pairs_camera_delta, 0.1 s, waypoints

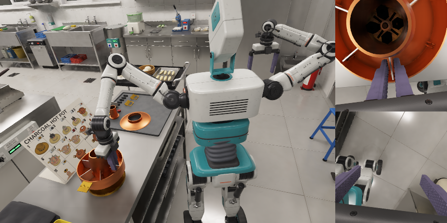R 555 -238 1196, 8 82 57, 99 -10 0, 128. L -253 262 960, 8 82 56, 25 -57 79, 13. Base. Camera 859, -8 -82 -57

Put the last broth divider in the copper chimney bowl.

R: position x=+0 y=+0 z=+0 | L: position x=-2 y=-23 z=-16 rotation rx=+0.4 ry=-0.2 rz=-0.4 grip=+5 | base forward=+0 left=+0 turn_left=+0.0
